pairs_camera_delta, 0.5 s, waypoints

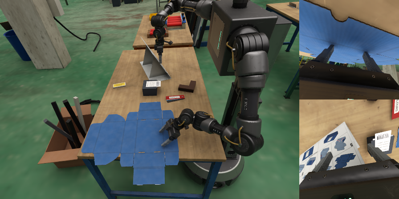R 90 -336 1372, 9 76 65, -7 66 -75, 110. L 76 228 1009, -59 65 48, 9 64 -76, 90. Base. Camera 1633, -9 -75 -65

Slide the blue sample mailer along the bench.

R: position x=+0 y=+0 z=+0 | L: position x=+112 y=+1 z=-10 rotation rx=+0.2 ry=+0.6 rz=-1.1
